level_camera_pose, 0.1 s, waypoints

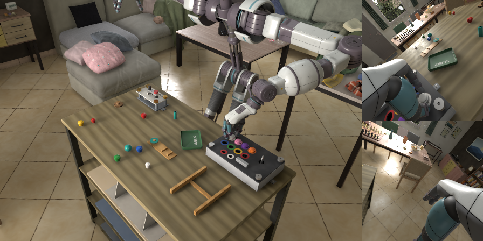R -309 550 1867, 1 100 0, -97 1 -25, 119, tips 21 -14 152, 30 130 154, 6 130 155. L 241 888 1088, -1 100 0, 91 1 42, 14, tips 21 -35 153, 23 -84 155, 9 -55 79. Base. Camera 1862, 0 60 80, 100 0 0
R423638717501600500403501475119t500500500i500500500m500500500 L560722522499600500591501542014t500500500i500500500m500500500 B500500500

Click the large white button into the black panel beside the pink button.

R423638717501600500403501474119 L560722522500600500592500540020t500504500i499497500m500500501
